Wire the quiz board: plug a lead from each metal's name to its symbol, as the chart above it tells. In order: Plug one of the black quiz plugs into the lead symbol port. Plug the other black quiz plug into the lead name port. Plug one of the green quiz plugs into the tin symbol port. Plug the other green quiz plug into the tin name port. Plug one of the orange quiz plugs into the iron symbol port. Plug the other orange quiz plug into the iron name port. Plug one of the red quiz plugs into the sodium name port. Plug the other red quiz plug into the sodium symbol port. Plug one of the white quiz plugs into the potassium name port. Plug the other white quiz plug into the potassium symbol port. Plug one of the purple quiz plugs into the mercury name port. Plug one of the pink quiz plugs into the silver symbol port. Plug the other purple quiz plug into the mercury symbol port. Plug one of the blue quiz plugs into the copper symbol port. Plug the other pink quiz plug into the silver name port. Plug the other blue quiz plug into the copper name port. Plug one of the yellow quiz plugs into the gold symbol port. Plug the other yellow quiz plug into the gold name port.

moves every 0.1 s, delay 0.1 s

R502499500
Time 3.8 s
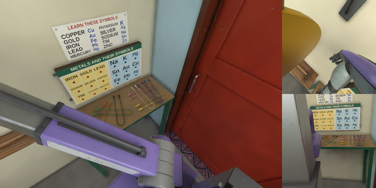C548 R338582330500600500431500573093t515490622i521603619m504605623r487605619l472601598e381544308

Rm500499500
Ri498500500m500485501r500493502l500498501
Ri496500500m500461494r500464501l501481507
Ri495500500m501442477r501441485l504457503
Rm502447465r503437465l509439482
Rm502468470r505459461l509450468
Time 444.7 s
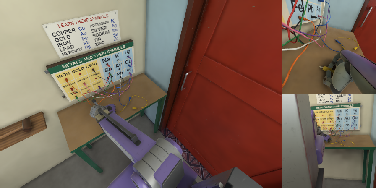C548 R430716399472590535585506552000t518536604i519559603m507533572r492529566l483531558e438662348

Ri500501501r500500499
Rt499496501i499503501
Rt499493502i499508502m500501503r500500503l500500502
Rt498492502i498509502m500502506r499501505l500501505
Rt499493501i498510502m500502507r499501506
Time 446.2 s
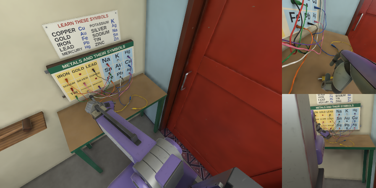C548 R430705399479591536590503543010t517528604i517569606m506536586r491532578l482532570e434653349

hold
R500499500
R501496500
R503490500500501500500
R510484502500503500500
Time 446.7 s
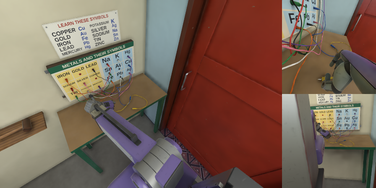C548 R431705399480591536590503543009t517528604i518567605m506536586r491532578l482532571e434652349

R518482506500506499500
R528483511500510499500
R537488516500513499500
R543494519500514500500
R546499522500513500500
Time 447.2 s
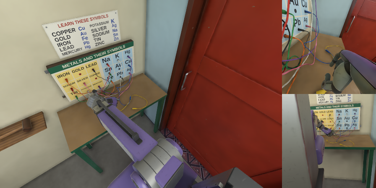C548 R450696404485591538595503532009t517528604i518567605m506536586r491532578l482532571e449645357

R545503523500513499500
R544507524501514499500
R538510525501514499500
R530513524500513499500
R519514521500510499500
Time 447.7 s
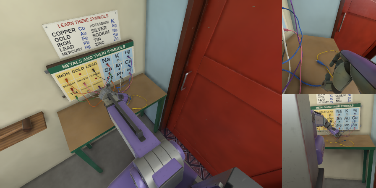C548 R463700415494591540600502508009t517528604i518567605m506536586r491532578l482532571e452650370

R509513517500506499500
R502509512
hold
R500501501
hold
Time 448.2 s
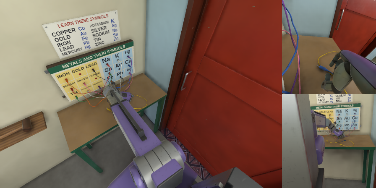C548 R466705421498592540600501501009t517528604i518567605m506536586r491532578l482532571e451653376

hold
R506504505501501501500t500501500i500499500
R511508510501502503500i500498500l501500500
R514511513502503504500t501504499i501495498m500499498r500499497l501500498
R513511512502503504500t501500500i500499500m500500501r500500499l501500500
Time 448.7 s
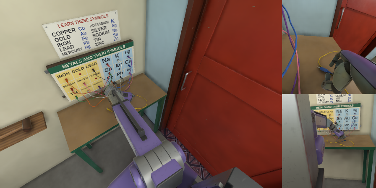C548 R469708424496591542600504499007t517529604i518566605m506536586r491531578l482532570e455655379

R509512508501502503500l500500501
R504513504t500499501r500500501
R501514501
R501513500
R501511499
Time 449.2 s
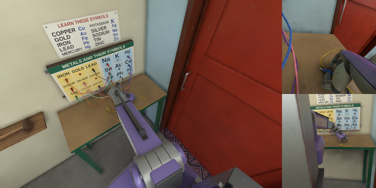C548 R472714426495590542600507497007t518529604i518566605m506536587r491531578l482532571e457661381

R501508499
hold
R500503500
Rt500502500i500499501
Rt500505500i500496501
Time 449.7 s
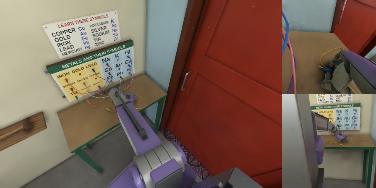C548 R472716426495590543600507497006t518529604i518565604m506536587r491531578l482532571e457662381

hold
R499502500t500504499i500496500
Rt500503500i501496500
Ri501496500
Rt500502500
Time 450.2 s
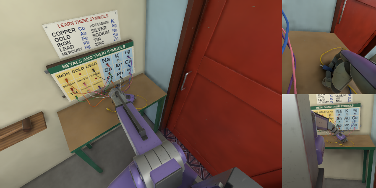C548 R472716426495590542600507497000t518535604i519558603m506536587r491531578l482532571e457662381

Rt500501499i500498499m500500499r500500499l501500500
Rt500505497i500495497m500499497r500499496l501500497
Rt500509495i501491495m500498496l502499496
Rm500498496r500499496
Rm500498496r500499496l502500496
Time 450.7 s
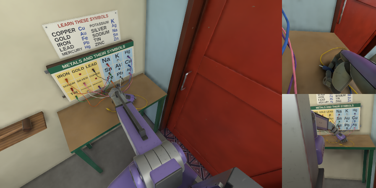C548 R472717426495590542600507497000t518536603i519557603m506534584r492531575l483531567e457662381

Rm500498496r500499496l502500496
Rt501508496m500498496r500499496
Ri502491495m500499496r500499496l501499496
Rm500499496r500499496l500499496
R500499500m501499496r500499496
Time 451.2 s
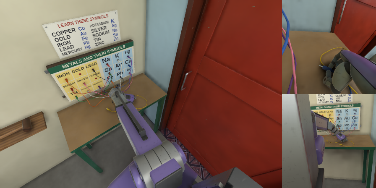C548 R472717426495590542600507497000t518537604i520558603m506532578r492529570l484530561e457662381

R500496500m501499496r500499496l500500497
R500493500t500508495m500499496r500499496
R501490500t500506497i500493497m500500497r500500496
R501488500t500503498i500495498l500501499
R501487500m500501499l501501500
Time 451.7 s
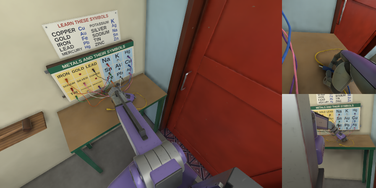C548 R472713426495590542600507497000t518537604i519558604m507531573r492528566l483530557e457660381

R500489499r500501498l501501501
R500493499m500501500l501500502
hold
hold
hold
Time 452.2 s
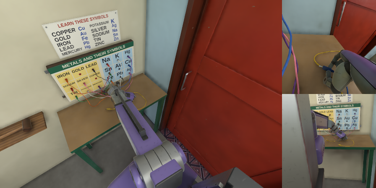C548 R472711426495590542600507497000t518536604i519558604m507532572r492529565l483531558e457657381

hold
hold
hold
R502496498501500500500
R502491496501500501500
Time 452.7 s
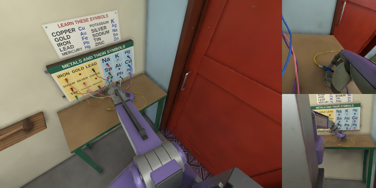C548 R472710426495590543600507497000t518536604i519558604m507532572r492529565l483531558e457657380

R502485493501500502500
R500481491500499504500
R498479489498499507500
R495478489496498510500
R493478490495498512500
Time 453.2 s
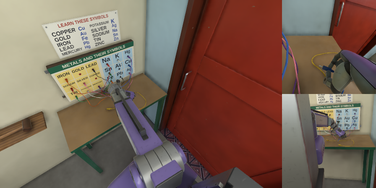C548 R471702422486590541599516498000t518536604i519558604m507532572r492529565l483531558e460648376

R491479490495497513500
R490480490495496513500t500505497i501494497
R489481490495495512500t500504497i501495497
R488481490495495512500t500505497i501494497m500500499
R487481489495495512500t501504498i501495497
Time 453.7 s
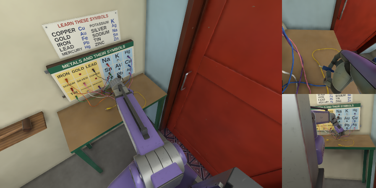C548 R465692417466588532593535502000t517536604i519558604m507532572r492529565l483531558e465636373

R486481489496494512500i501494497l500500501
R485482490496494512500t501505497i501493496m500500499
R485482490497493513500t501506496r499500498l501500500
R485483491497493513500t501507495i502492495m500500499l501500500
R484483491497493512500t501508495i502491495
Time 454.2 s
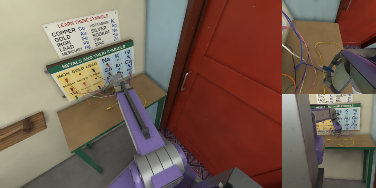C548 R456683411446581523584554509000t518536604i519558604m507532571r492529565l483531557e470627370

R484484491497493512500t501509495m500500499r500500498
R483484492497493512500
R483485493498492512500
R482486494498492512500
R482486495498492512500
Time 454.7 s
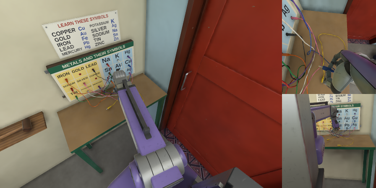C548 R447676408429569512571569516000t518536604i520557604m507532570r492529565l483531557e472622370

R481487497498492512500
R481488499498492512500
R480490501498492512500
R479490503498492511500
R476491507498492510500
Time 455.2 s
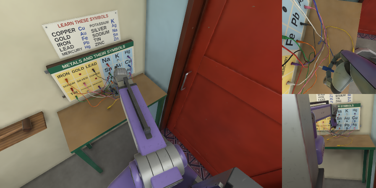C548 R437670407416555500554582521000t518537604i520557604m507532570r492529565l483531557e473620374

R474492510498493509500
R473494515499494506500t501508495i500492495
R473495518500495504500i501491495
R474497521500496502500i501492495
R476499522
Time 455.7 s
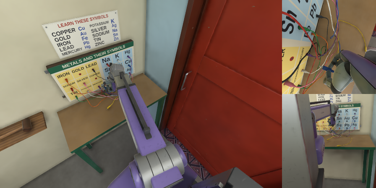C548 R424667414412547491544586525000t518536604i519557604m507532570r492529565l483531557e465620385

R477501523500498500500i502492496
R478502524t501505497i501495497
R482502523500499500500t501504498i501496498m500500501l500500501
R485502520500499500500
R489501515t501504497m500500502r499501499l500500502
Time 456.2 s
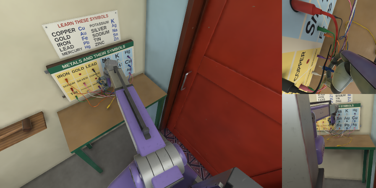C548 R414668425413547488544586525000t518536604i519558604m507532570r492529564l483531557e456621397

R492501510t500504497i501494497l501500502
R496500505500500500500
hold
hold
hold
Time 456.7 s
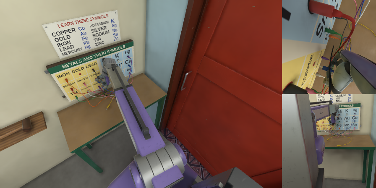C548 R412669428413548488544586526000t517536604i519558604m507532572r492529565l483531558e454621400

hold
hold
R502499500
hold
hold
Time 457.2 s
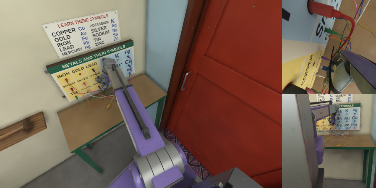C548 R412669428413548488544586526000t517536604i519558604m507532572r492529565l483531558e454621400

hold
R498499501499501500500
R496499503499502499500t501506497i501493496
R495499505498502499500t501506496i501492495m500500499r500500498l501500500
R496499506499502499500
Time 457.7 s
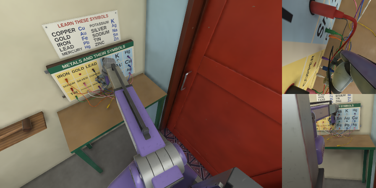C548 R411669429413548489545586524000t517536604i519558604m507532572r492529565l483531558e453621402

R496499505
R497499504m500500499l501500500
R497499504
R498499504
hold
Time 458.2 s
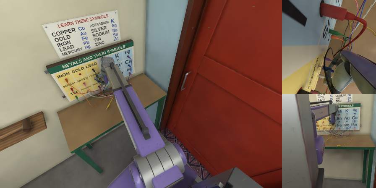C548 R409669432413548490545586523000t517536604i519558604m507532570r492529564l483530557e451621404

R500499501
hold
hold
hold
hold
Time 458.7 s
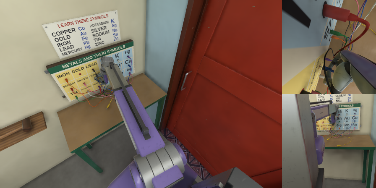C548 R409669432413548490545586523000t517536604i519558604m507532570r492529564l483530557e451621404

R500499500501502501500t501508495i502491495
R500499501502503501500t501510495i502490494
R500499500502503501500
hold
R499499501t502512492i503488492
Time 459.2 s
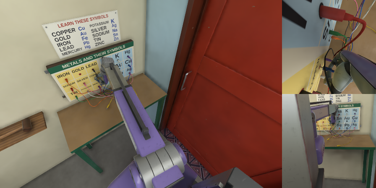C548 R409668432412548494545586523000t517537604i519557604m507532570r492529564l483530557e451621402

R498499503t502510494i502490494
R497499504t502511493i502489493
R496499505t503513492i503487492
R495500505t503515491i503485490
R495499505t503517489i502484489
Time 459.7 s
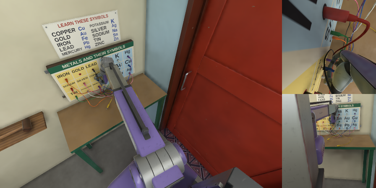C548 R408668434412548494545586523000t516537604i520557603m507532570r492529564l483530557e450621404

R495499506t504519487i504482487
R495499506t505520486i505481486
R494500507
R493500507
hold
